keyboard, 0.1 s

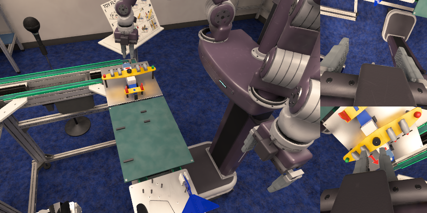R -130 559 810, -1 100 0, -100 -1 9, 24. L 255 451 215, 0 100 0, -32 0 95, 94. Base. Camera 1685, 2 75 66, 100 -3 0

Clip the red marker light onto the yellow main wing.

R> d19 r2 w3 e4
